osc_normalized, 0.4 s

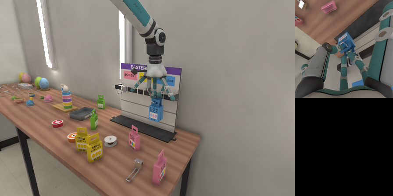R 705 -58 241, 8 0 -100, 99 7 8, 22, tips 0 -19 147, 112 -37 130, 11 15 146, -11 15 147, -113 -37 129. Base. Camera 176 -453 422, 73 61 -29, 65 -76 4

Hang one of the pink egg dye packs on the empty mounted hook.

[-0.269, -0.164, -0.044, -0.015, -0.008, -0.388, 0.67, 0.000, 0.000, 0.000, 0.000, 0.000, 0.000, 0.000, 0.000, 0.000, 0.000, 0.000, 0.000, 0.000, 0.000, 0.000, 0.000, 0.000, 0.000]
